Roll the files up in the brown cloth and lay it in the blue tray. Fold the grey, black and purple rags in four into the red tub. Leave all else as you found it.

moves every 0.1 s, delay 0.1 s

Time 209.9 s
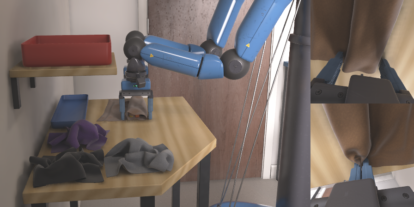C516 R478600625500600500400500495006e553555647 L481600563500600500600500505082e559552553

hold
hold
L500500500500500500493
hold
L500500500500500500497
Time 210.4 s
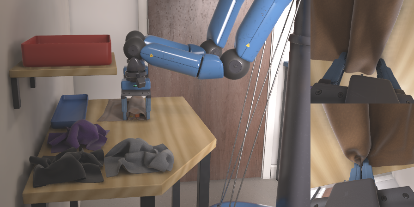C516 R478600625500600500400500495006e553555647 L481600563500600500600500505067e559552553

hold
hold
L501500500500500500493
hold
L501500500500500500493
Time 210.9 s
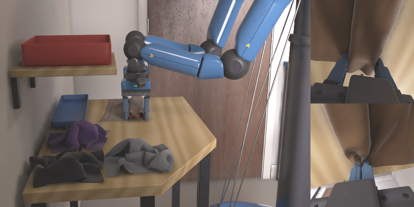C516 R478600625500600500400500495006e553555647 L481600563500600500600500505057e559552553

hold
L500500500500500500497
hold
L500500500500500500493
hold
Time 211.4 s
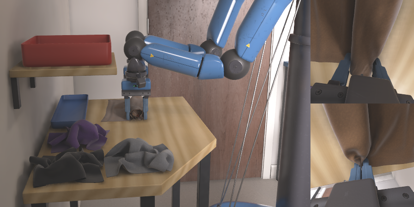C516 R478600625500600500400500495006e553555647 L481600563500600500600500505041e560552553

L501500500500500500493
hold
L501500500500500500497
hold
hold
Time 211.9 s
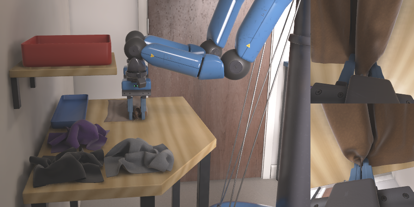C516 R478600625500600500400500495006e553555647 L481600563500600500600500505031e560552553

L500500500500500500493
hold
L501500500500500500493
hold
L500500500500500500497
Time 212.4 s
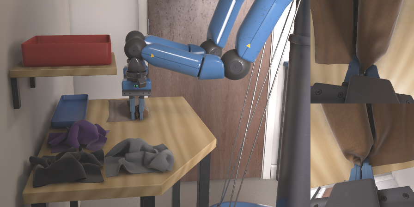C516 R478600625500600500400500495006e553555647 L481600563500600500600500505017e560552553

hold
L500500500500500500494
L501500500
L501500500500500500497
hold
